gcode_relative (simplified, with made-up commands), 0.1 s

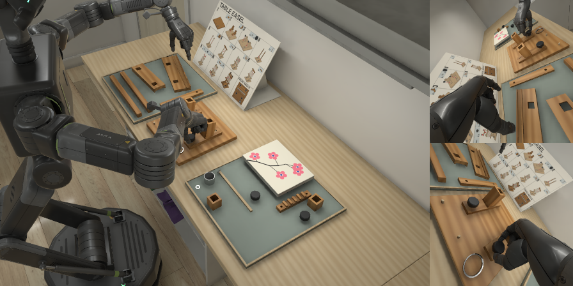R 442 -66 927, 1 -2 -100, 69 73 -1, 15, tips 14 26 124, 17 67 125, 6 45 70, -10 41 63, -21 40 56. L 505 342 1013, 0 0 -100, -50 87 0, 56, tips 15 2 124, 15 -95 125, 6 -44 74, -10 -40 66, -22 -39 60. Base. Camera 237 -1059 1887, 20 68 -70, 96 -28 0

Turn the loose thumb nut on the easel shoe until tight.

T1 G91 G1 X0.0 Y0.0 Z0.0 A0.0 B0.0 C0.0 S1.0
T1 M100 (thumb) -2.6 -12.6 3.1
T1 M100 (index) -1.9 12.2 2.4
T2 G91 G1 X0.0 Y0.0 Z0.0 A0.0 B0.0 C0.0 S56.0
